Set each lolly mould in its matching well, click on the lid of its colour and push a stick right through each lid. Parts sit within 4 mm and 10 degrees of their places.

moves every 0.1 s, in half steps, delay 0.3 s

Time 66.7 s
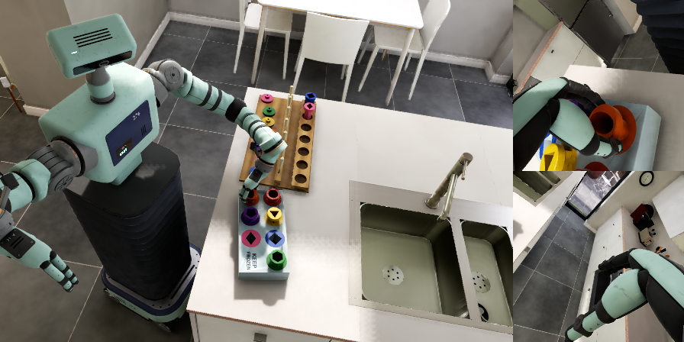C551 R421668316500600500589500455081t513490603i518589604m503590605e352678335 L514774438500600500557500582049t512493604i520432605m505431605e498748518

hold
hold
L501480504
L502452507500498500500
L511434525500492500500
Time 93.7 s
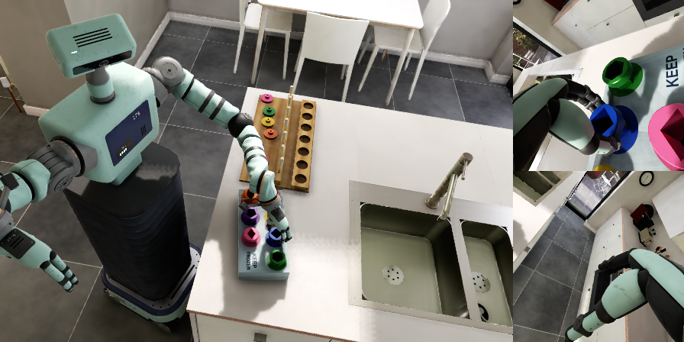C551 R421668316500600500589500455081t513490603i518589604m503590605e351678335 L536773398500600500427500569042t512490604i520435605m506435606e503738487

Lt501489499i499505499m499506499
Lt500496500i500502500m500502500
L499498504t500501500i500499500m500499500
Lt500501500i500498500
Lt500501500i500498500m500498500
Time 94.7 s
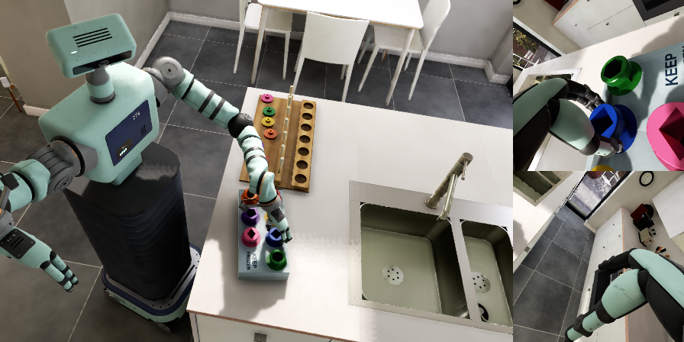C551 R421668316500600500589500455081t513490603i518589604m503590605e351678335 L536774398500600500427500569048t513493605i520432605m506432606e503738487

hold
L499496502
L499490502m499500500
L498464506
L497436514
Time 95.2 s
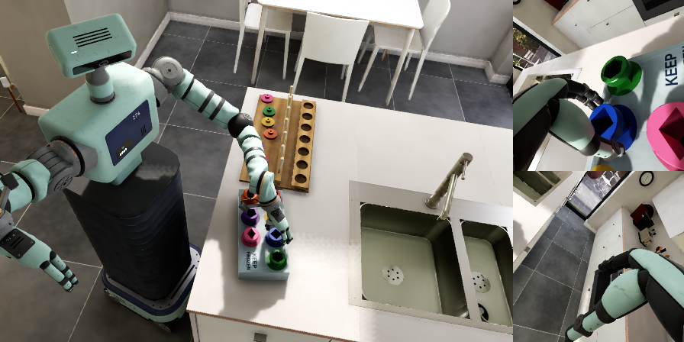C551 R421668316500600500589500455081t513490603i518589604m503590605e351678335 L536774398500600500427500569059t513497605i520425605m506425606e503738487

L494424536
L488424561
L484444585
L481466599500502500500
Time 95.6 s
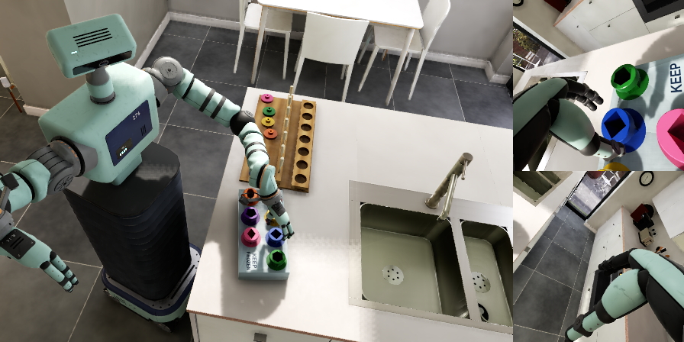C551 R421668316500600500589500455081t513490603i518589604m503590605e351678335 L536765400500600500427500569059t513496605i520425605m505425606e505736488

L481482607
L481494607
L481500607
L479502607
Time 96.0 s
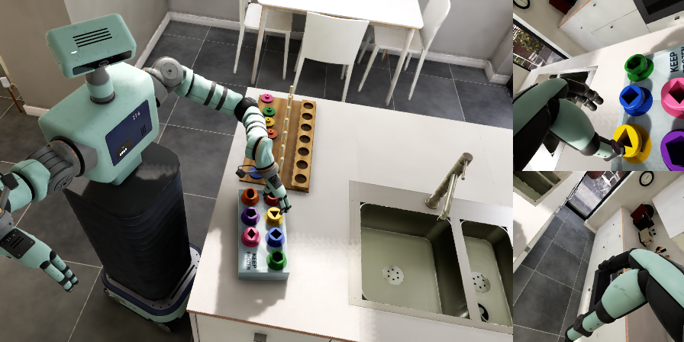C551 R421668316500600500589500455081t513490603i518589604m503590605e351678335 L532754418501600499428501569059t513496605i520425605m505425606e508734503

L478504609502502501500
L481504607
L482508604
L482516597
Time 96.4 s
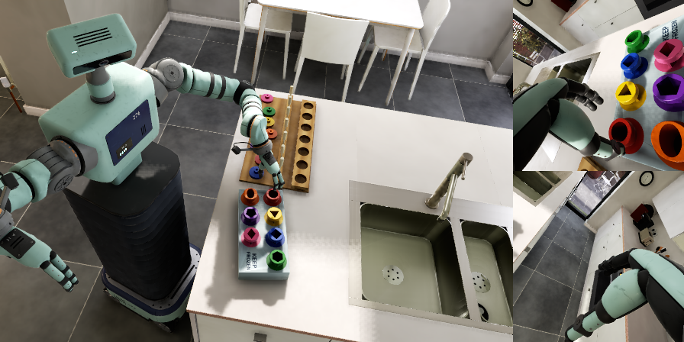C551 R421668316500600500589500455081t513490603i518589604m503590605e351678335 L528755441501600499428501570059t513496605i520425605m505425606e504734525

L483528589
L484538579501502503500
L488548561e444508553
L491556545
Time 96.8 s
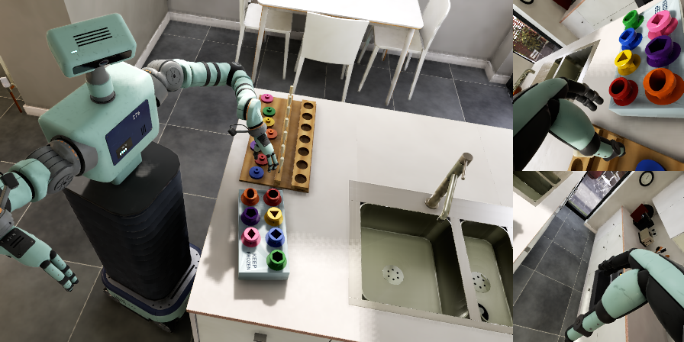C551 R421668316500600500589500455081t513490603i518589604m503590605e351678335 L524758462501600499429501570059t513496605i520425605m505425606e494730548

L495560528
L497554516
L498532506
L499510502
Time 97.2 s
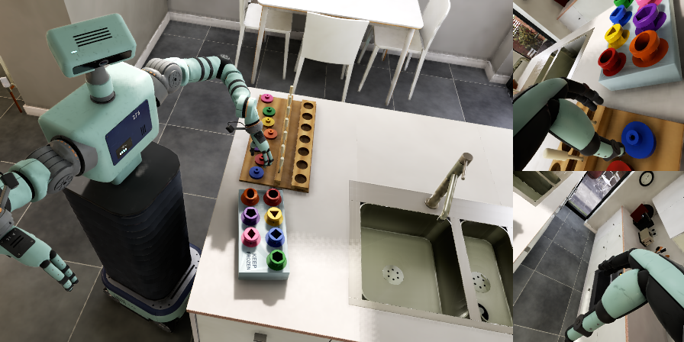C551 R421668316500600500589500455081t513490603i518589604m503590605e351678335 L522769475500600500429500571059t513496605i520425605m505425606e482731560

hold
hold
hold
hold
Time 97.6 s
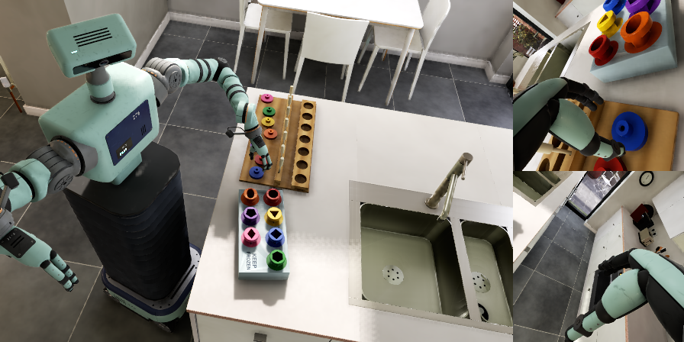C551 R421668316500600500589500455081t513490603i518589604m503590605e352678335 L522775476500600500429500571059t513496605i520425605m505425606e478735561

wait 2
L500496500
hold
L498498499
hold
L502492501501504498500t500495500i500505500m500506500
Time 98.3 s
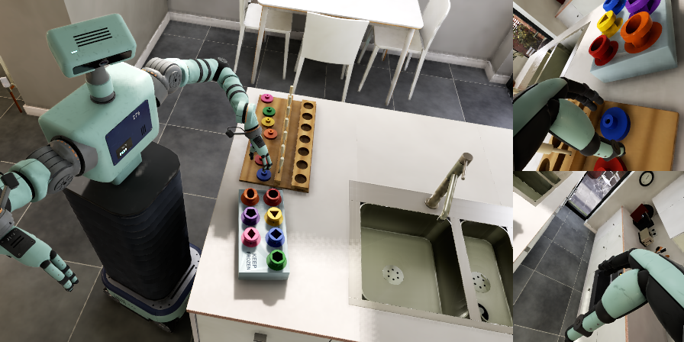C551 R421668316500600500589500455081t513490603i518589604m503590605e352678335 L522775476500600500429500571059t513496605i520425605m505425606e479735561

L504480499501514498500t500489500i500511500m500511500
L509478499500522500500t500488500i500511500m500512500
L511486498500528500500t500498500i500501500m500501499
L511494498500532500500t500493500i500503500m500503499
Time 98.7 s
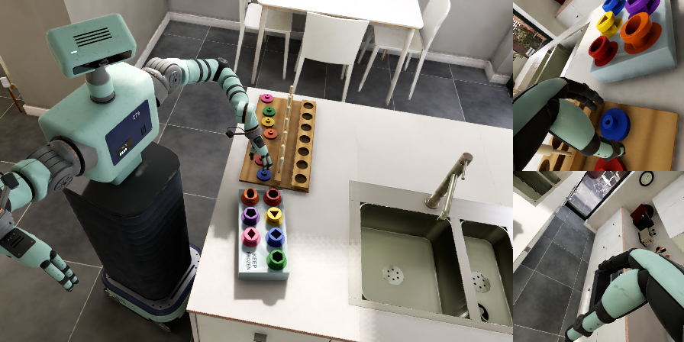C551 R421668316500600500589500455081t513490603i518589604m503590605e352678335 L522775475500600500430500571057t513496605i520426605m505426606e479735561

L511498498500532500500t500498500i500503500m500502500
L512498496498530499500t500498500i500503500m500503500e510502491
L512496496498532499500t500493499i500506499m500506499e510506489
L510502497500530500500t500498500i500502500m500501500
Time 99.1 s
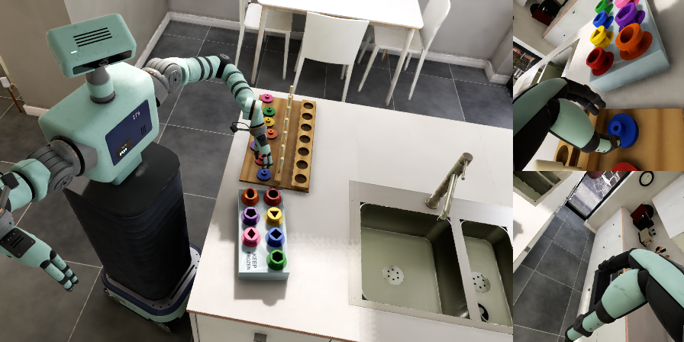C551 R421668316500600500589500455081t513490603i518589604m503590605e352678335 L524772475500600501446500584041t513487605i520434606m505434605e482730561

L509514499500524500500t500499500i500501500
L506516500500516500500t500502500
Li500499500
hold
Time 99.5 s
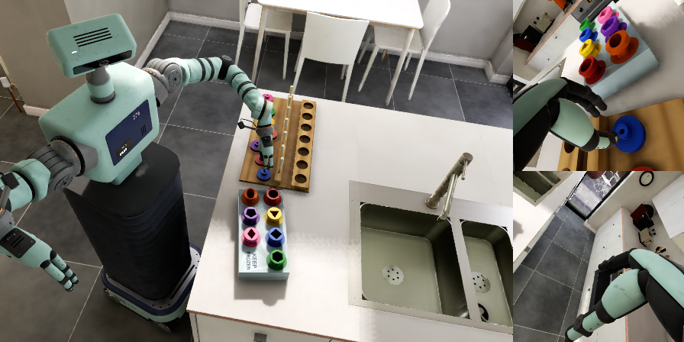C551 R421668316500600500589500455081t513490603i518589604m503590605e352678335 L527773473501600500467500594029t513481604i520439605m505439605e484731559

L497498501
hold
L497508501
L497526501
L499538502
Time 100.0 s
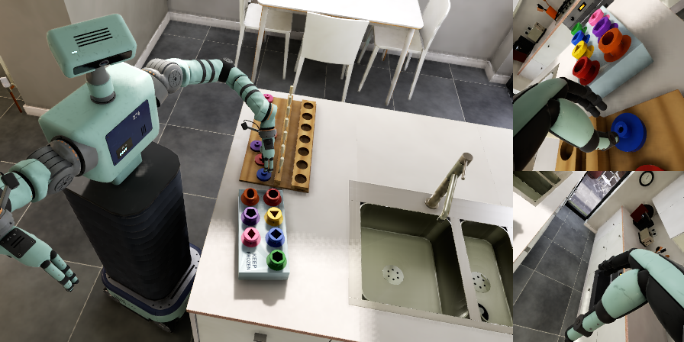C551 R421668316500600500589500455081t513490603i518589604m503590605e352678335 L528775473500600500474500597033t513483604i520438605m505438605e485733557

L499542502
L497532501
L497514501
hold
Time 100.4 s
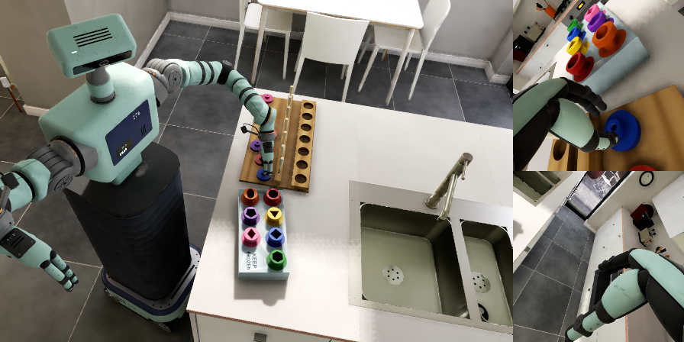C551 R421668316500600500589500455081t513490603i518589604m503590605e352678335 L528781473500600500474500597033t513483604i520438605m505438605e483736557

hold
Lt500497500i500503500m500503500
L499496502t500495500i500505500m500505500
Li500505500
Lt500496500i500506500m500505500
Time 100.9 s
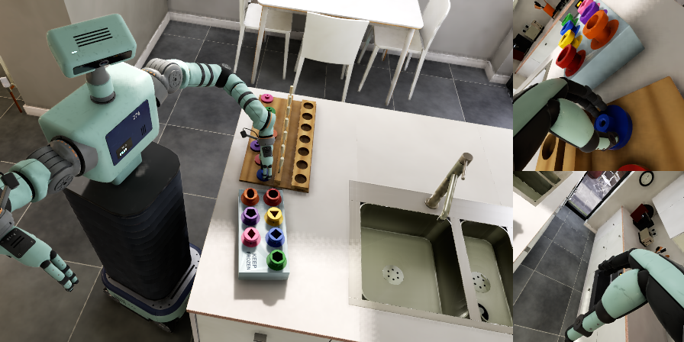C551 R421668316500600500589500455081t513490603i518589604m503590605e352678335 L528785473500600500474500597033t513483604i520438605m505438605e482738556

Lt500496500i500506500m500505500
Lt500496500i500506500m500505500
Lt500496500i500506500m500505500
Lt500501500i500506500m500503500
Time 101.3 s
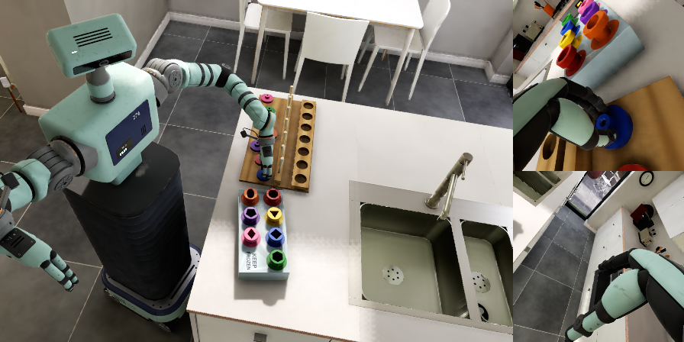C551 R421668316500600500589500455081t513490603i518589604m503590605e352678335 L528785473500600500474500597023t513479604i520443605m505443605e482738556

Lt500499500i500501500m500501500
Lt500493498i499502498m500502498
Lt501486496i499503498m500504498
Lt502484495i499506497m500506497
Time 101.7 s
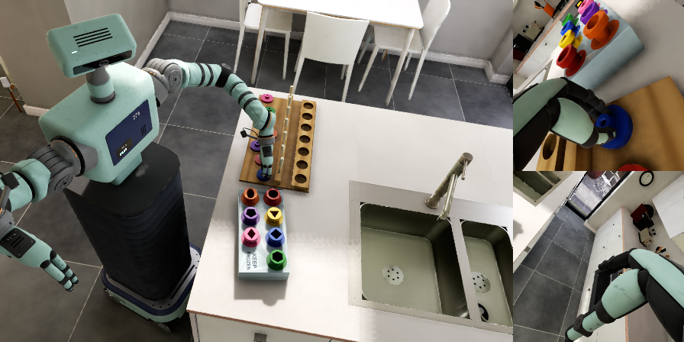C551 R421668316500600500589500455081t513490603i518589604m503590605e352678335 L528785473500600500474500597016t513477605i520449606m505447606e482738556

L499492502t501486496i499506498
L498466499
L499436496
L499416483499496502500
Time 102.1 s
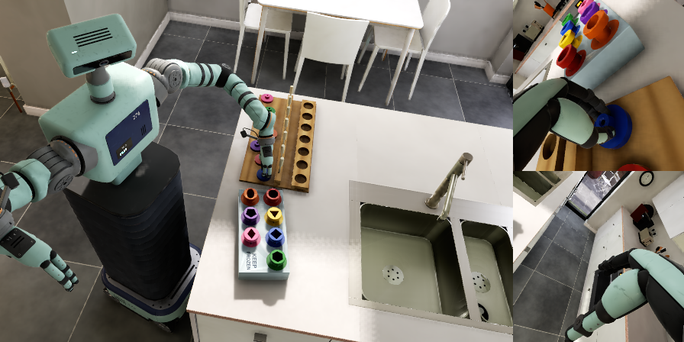C551 R421668316500600500589500455081t513490603i518589604m503590605e352678335 L528785473500600500474500597014t513475604i520450605m505447605e482738556

L501410466499494502500
L506430439500490500500e546486458
L509456417500486500500e552510433
L509474404500484500500
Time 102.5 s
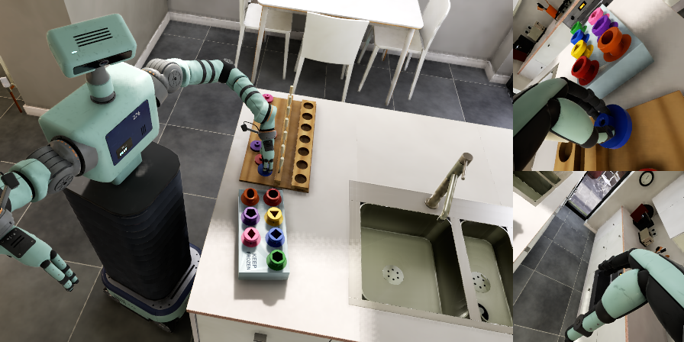C551 R421668316500600500589500455081t513490603i518589604m503590605e352678335 L528774471500600500473500596014t513475604i520450605m505447605e486732556

L509486398500484500500
L509490398498484499500
L509490399498484499500
L508490401498484499500
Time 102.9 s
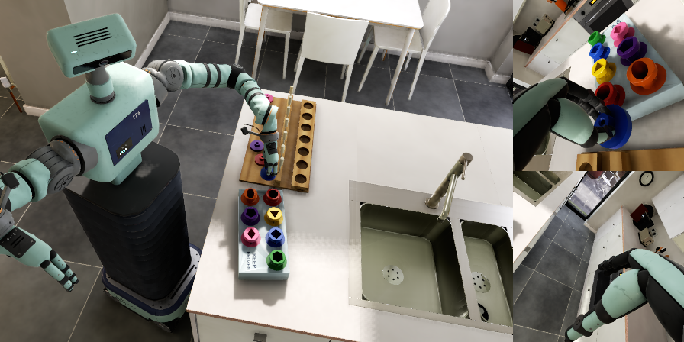C551 R421668316500600500589500455081t513490603i518589604m503590605e352678335 L530763455500600501464499593014t513475604i520450605m505447605e497731544

L509492399499484497500
L509492399499484497500
L511492400498482499500
L510494402498484499500
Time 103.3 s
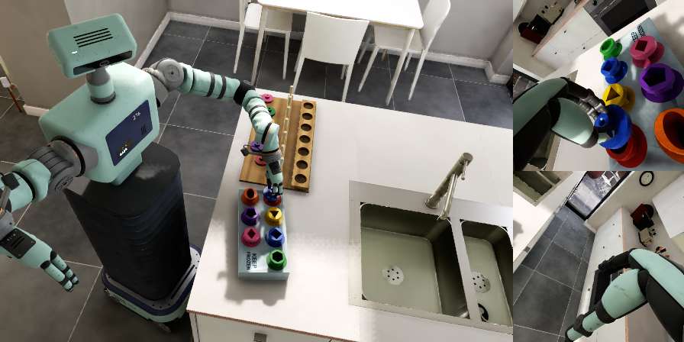C551 R421668316500600500589500455081t513490603i518589604m503590605e352678335 L532761432499600500453499588014t513475604i520450605m505447605e506733522

L509498410498486499500
L506512432499488497500
L503524459499492497500
L501518484498496499500
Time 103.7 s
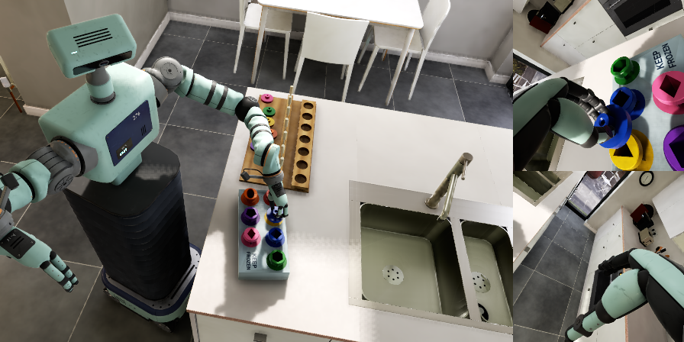C551 R421668316500600500589500455081t513490603i518589604m503590605e351678335 L535760409500600500442499581014t513475604i520450605m505447605e508732500

hold
L499500504
hold
hold
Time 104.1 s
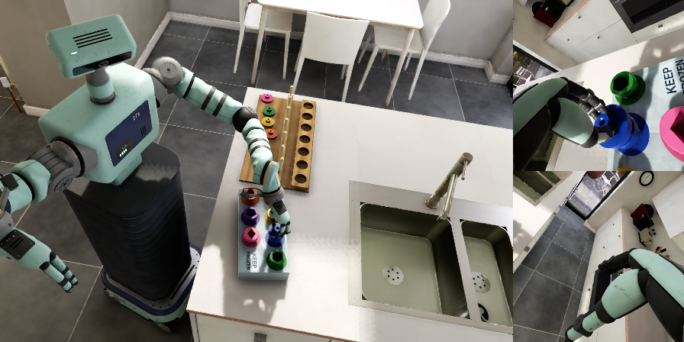C551 R421668316500600500589500455081t513490603i518589604m503590605e351678335 L536764398500600500437500578014t513475604i520450605m505447605e507732488

L499504502
L499510504
L499514504
L499518504
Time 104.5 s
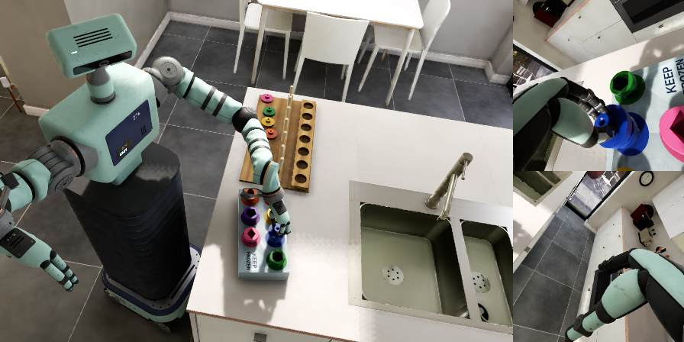C551 R421668316500600500589500455081t513490603i518589604m503590605e351678335 L536764398500600500437500578014t513475604i520450605m505447605e507733488

L499520504
L499518504
L499520504
L499524504
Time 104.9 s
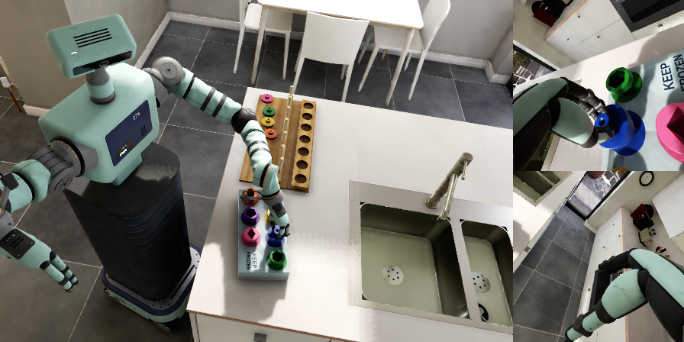C551 R421668316500600500589500455081t513490603i518589604m503590605e351678335 L536768398500600500437500578014t513475604i520450605m505447605e506734489

L501526503
hold
hold
L503512503t501491498i499505499m500505499
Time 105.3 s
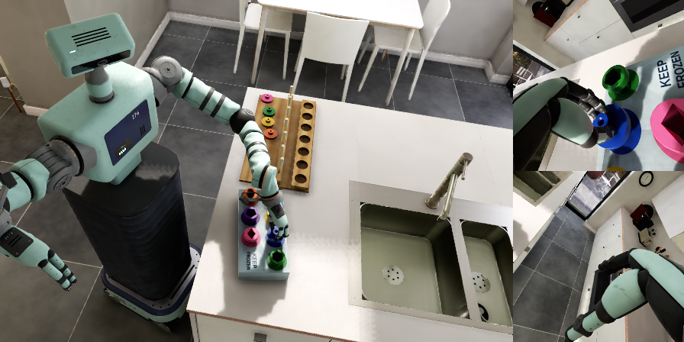C551 R420668316500600500589500455081t513490603i518589604m503590605e352678335 L535769398501600499437501578013t512474604i520450605m505447605e505735489

L503500503t500497500i500502500m500502500
L503498503t500501500i500499500m500499500
L501494503t500501500i500498500
L498466506t500501500i500497500m500497500
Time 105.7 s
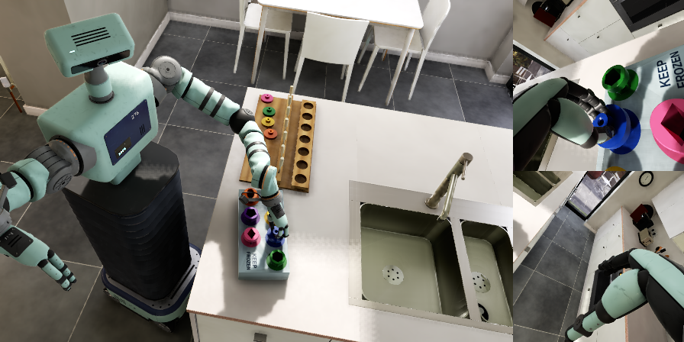C551 R420668316500600500589500455081t513490603i518589604m503590605e352678335 L535769398500600500437500578013t512474604i520450605m505447605e505735488

L497434508t500502500i500497500m500497500
L496410518t500505500i500493500m500494500
L495402532500498500500t500506500i500491500m500494500
L495420559500496500500
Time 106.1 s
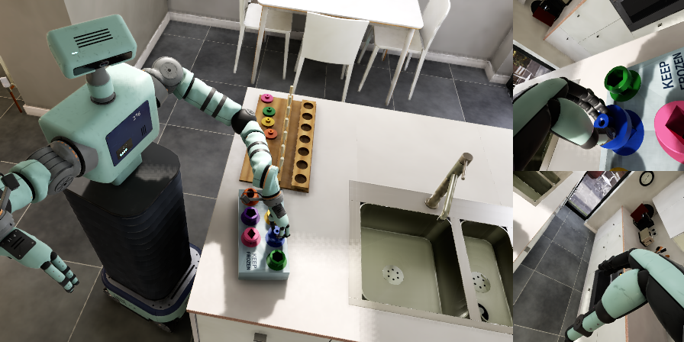C551 R421668316500600500589500455081t513490603i518589604m503590605e352678335 L536766398500600500437500578018t512477604i520448605m505445605e506734489

L492448586500496500500
L491474602500496500500m500499500
L490490611501496503500e497504596
L489496613501494503500e489504600
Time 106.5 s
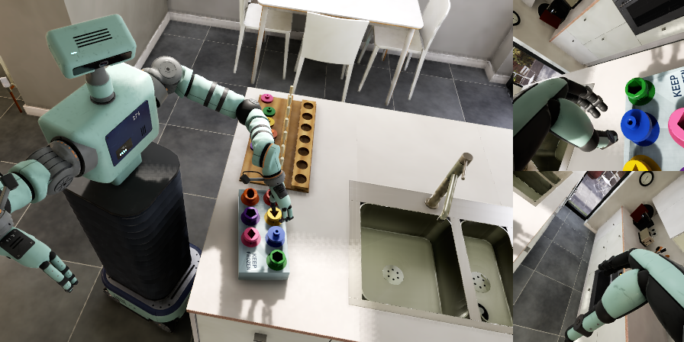C551 R421668316500600500589500455081t513490603i518589604m503590605e351678335 L535748405501600500436501577030t512482604i520440605m505439605e510726494

L488498610502494501500e483500600
L488498610502494501500
L488498610
L488500610501496503500
